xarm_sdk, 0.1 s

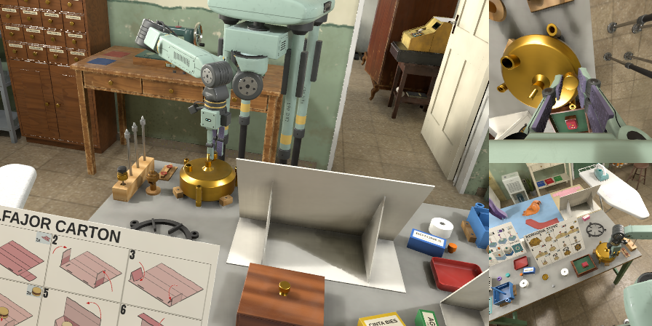R 548 25 901, 0 0 -100, -100 2 0, 26. Base. Camera 1593 509 1485, -83 -30 -47, -38 92 7
arm.set_servo_cartesian([548.1, 24.6, 901.1, 179.9, -0.2, -91.1])
arm.set_gripper_position(183)
base.move(0.0, 0.0, 0.0)

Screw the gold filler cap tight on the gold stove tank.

arm.set_servo_cartesian([548.1, 24.9, 901.2, 179.9, -0.2, -97.9])
arm.set_gripper_position(121)
